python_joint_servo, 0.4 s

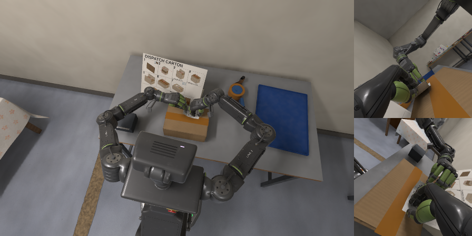R joints 87 36 -92 90 109 -63 -41, 475 -79 929, -3 -11 -99, -2 99 -11, 14, tips 15 32 125, 21 61 125, 4 61 125, -12 62 121, -28 64 110. L joints 60 35 -70 77 -27 55 85, 491 4 956, -2 -75 -66, 9 66 -75, 0, tips 15 -41 124, 21 -52 125, 4 -51 125, -12 -47 120, -28 -49 109. Torso joints 412. Base. Camera -63 -71 1977, 42 9 -90, 20 -98 0
right.servo_j([1.526, 0.621, -1.614, 1.573, 1.904, -1.099, -0.722])
right.gripper.move(0.014)
right.move_thumb(0.015, 0.032, 0.125)
right.move_index(0.021, 0.061, 0.125)
right.move_middle(0.004, 0.061, 0.125)
right.move_ring(-0.012, 0.062, 0.121)
right.move_little(-0.028, 0.064, 0.110)
left.servo_j([1.045, 0.612, -1.230, 1.349, -0.468, 0.957, 1.481])
left.gripper.move(0.000)
left.move_thumb(0.015, -0.041, 0.124)
left.move_index(0.021, -0.052, 0.125)
left.move_middle(0.004, -0.051, 0.125)
left.move_ring(-0.012, -0.047, 0.120)
left.move_little(-0.028, -0.049, 0.109)
torso.move(0.412)
base.move(0.000, 0.000, 0.000)

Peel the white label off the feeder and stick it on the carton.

right.servo_j([1.507, 0.623, -1.618, 1.568, 1.894, -1.087, -0.732])
right.move_little(-0.027, 0.065, 0.109)
left.servo_j([1.045, 0.611, -1.230, 1.347, -0.467, 0.958, 1.482])
left.move_thumb(0.016, -0.050, 0.121)
left.move_index(0.020, -0.046, 0.122)
left.move_middle(0.004, -0.045, 0.122)
